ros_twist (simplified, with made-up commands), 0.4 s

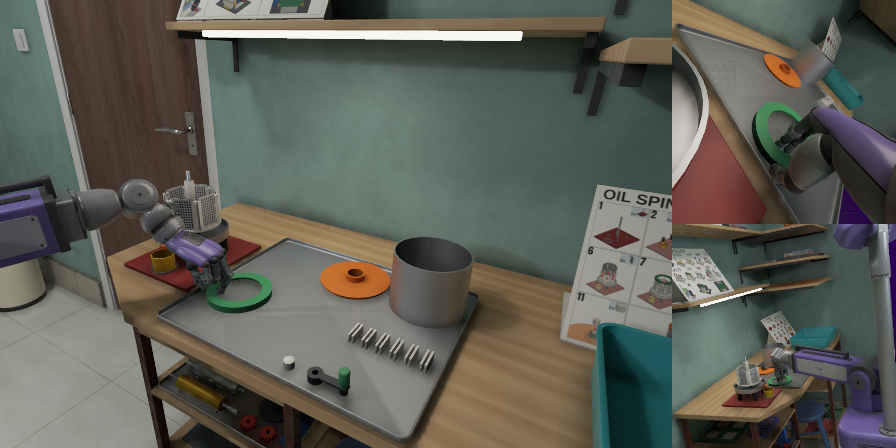R 594 -241 21, 4 -8 -100, 48 -87 9, 22, tips 14 29 122, 24 65 123, 6 67 123, -9 31 78, -18 32 70. Base. Camera 138 -869 484, 76 52 -39, 58 -81 3

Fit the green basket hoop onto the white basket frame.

twist: {linear: {x: -0.001, y: 0.000, z: 0.001}, angular: {x: 0.00, y: 0.00, z: 0.00}}
gripper: {position: 0.004}
thumb: {thumb_x: 0.001, thumb_y: 0.001, thumb_z: -0.003}
index: {index_x: 0.001, index_y: 0.001, index_z: -0.001}
middle: {middle_x: 0.000, middle_y: -0.004, middle_z: -0.002}
ring: {ring_x: 0.000, ring_y: 0.000, ring_z: 0.000}
little: {little_x: 0.000, little_y: 0.000, little_z: 0.000}
cmd_vel: {linear: {x: 0.000, y: 0.000}, angular: {z: 0.000}}
